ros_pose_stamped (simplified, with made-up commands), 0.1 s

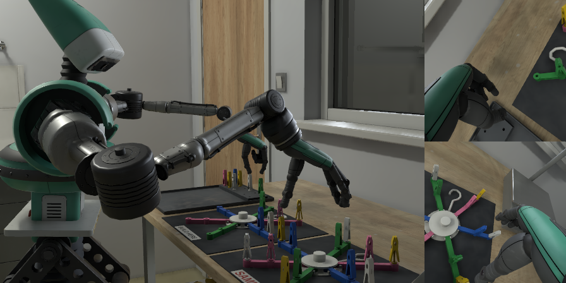R 524 -285 187, 0 0 -100, 100 0 0, 96, tips 15 -12 123, 21 106 124, 4 106 125, -13 107 122, -28 104 102. L 561 395 125, 0 0 -100, -97 26 0, 13, tips 15 -27 125, 15 -67 126, 7 -43 74, -10 -40 65, -22 -39 59. Base. Camera 187 -1243 441, 14 98 -13, 99 -14 -2
right_pose: {position: {x: 0.5239, y: -0.2846, z: 0.1869}, orientation: {x: -0.707, y: -0.707, z: 0.000, w: 0.001}}
right_gripper: {position: 0.0960}
right_thumb: {thumb_x: 0.0149, thumb_y: -0.0120, thumb_z: 0.1231}
right_index: {index_x: 0.0211, index_y: 0.1056, index_z: 0.1242}
right_middle: {middle_x: 0.0039, middle_y: 0.1063, middle_z: 0.1253}
right_ring: {ring_x: -0.0125, ring_y: 0.1067, ring_z: 0.1216}
right_little: {little_x: -0.0282, little_y: 0.1044, little_z: 0.1022}
left_pose: {position: {x: 0.5606, y: 0.3949, z: 0.1251}, orientation: {x: 0.608, y: -0.794, z: 0.002, w: 0.000}}
left_gripper: {position: 0.0131}
left_thumb: {thumb_x: 0.0149, thumb_y: -0.0271, thumb_z: 0.1247}
left_index: {index_x: 0.0150, index_y: -0.0673, index_z: 0.1258}
left_middle: {middle_x: 0.0066, middle_y: -0.0432, middle_z: 0.0736}
left_ring: {ring_x: -0.0097, ring_y: -0.0398, ring_z: 0.0654}
left_little: {little_x: -0.0216, little_y: -0.0388, little_z: 0.0595}
base: {forward: 0.0000, left: 0.0000, turn_left: 0.000}

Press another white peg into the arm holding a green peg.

right_pose: {position: {x: 0.5239, y: -0.2849, z: 0.1866}, orientation: {x: -0.707, y: -0.707, z: 0.001, w: 0.001}}
left_pose: {position: {x: 0.5655, y: 0.4548, z: 0.1247}, orientation: {x: 0.688, y: -0.726, z: 0.002, w: 0.000}}
left_gripper: {position: 0.0127}
left_thumb: {thumb_x: 0.0150, thumb_y: -0.0272, thumb_z: 0.1247}
left_index: {index_x: 0.0150, index_y: -0.0670, index_z: 0.1258}
left_middle: {middle_x: 0.0065, middle_y: -0.0433, middle_z: 0.0739}
left_ring: {ring_x: -0.0098, ring_y: -0.0398, ring_z: 0.0657}
left_little: {little_x: -0.0209, little_y: -0.0396, little_z: 0.0587}
base: {forward: 0.0001, left: 0.0000, turn_left: 0.000}
